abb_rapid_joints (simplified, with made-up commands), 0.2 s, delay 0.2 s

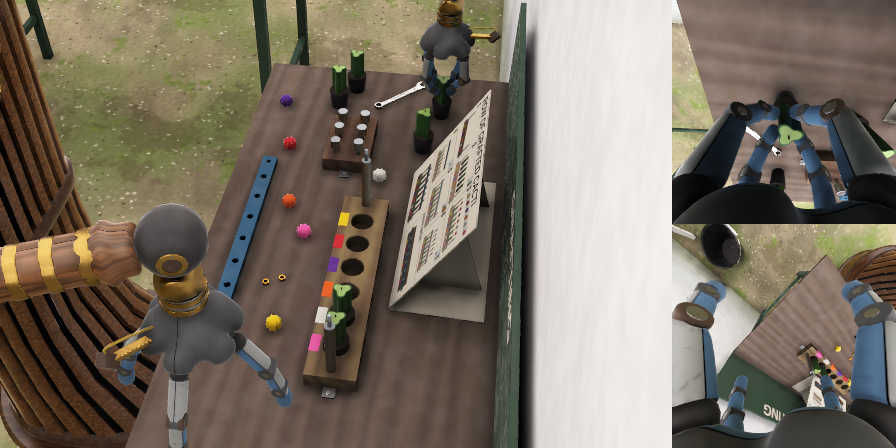R joints 86 94 -82 104 96 -97 -72, 557 -594 380, 0 0 -100, 0 100 0, 195, tips 0 -110 179, 109 0 179, 0 109 179, -109 0 179. L joints 48 74 -89 52 -103 81 -37, 810 542 94, 0 0 -100, 75 -66 0, 27, tips 0 25 179, 22 0 179, 0 -22 179, -25 0 179. Torso joints 416. Base. Camera 858 -1196 1328, -13 69 -71, 99 17 -2
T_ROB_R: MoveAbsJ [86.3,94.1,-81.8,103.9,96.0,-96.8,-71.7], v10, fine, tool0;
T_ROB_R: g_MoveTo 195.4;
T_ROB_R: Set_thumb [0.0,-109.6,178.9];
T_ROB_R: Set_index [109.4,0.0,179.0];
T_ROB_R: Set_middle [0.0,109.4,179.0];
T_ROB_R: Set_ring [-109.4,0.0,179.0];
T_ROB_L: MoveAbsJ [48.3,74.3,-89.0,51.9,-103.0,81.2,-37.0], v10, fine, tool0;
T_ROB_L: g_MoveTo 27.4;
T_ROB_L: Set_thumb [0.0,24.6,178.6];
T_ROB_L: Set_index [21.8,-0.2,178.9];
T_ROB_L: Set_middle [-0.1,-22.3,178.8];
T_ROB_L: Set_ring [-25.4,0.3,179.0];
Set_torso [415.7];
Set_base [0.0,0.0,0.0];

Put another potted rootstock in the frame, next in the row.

T_ROB_L: MoveAbsJ [50.1,75.6,-87.3,58.4,-103.6,84.7,-32.8], v200, fine, tool0;
T_ROB_L: g_MoveTo 12.1;
T_ROB_L: Set_thumb [0.0,21.4,176.6];
T_ROB_L: Set_index [16.9,0.2,176.8];
T_ROB_L: Set_middle [-0.3,-17.9,176.9];
T_ROB_L: Set_ring [-20.5,-0.4,177.1];
